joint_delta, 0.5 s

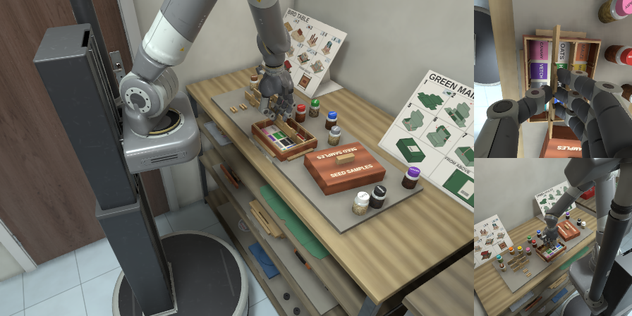R joints 32 30 54 131 -54 36 34, 464 127 978, 10 6 -99, 97 22 11, 0, tips 0 -12 176, 30 11 178, 0 11 178, -30 10 178. Torso joints 836. Base. Camera 81 -791 1633, 19 73 -65, 96 -27 -3

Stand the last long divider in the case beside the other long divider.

R492527467499456482524501t500511495i500494498m500495498r500494498 B500500500
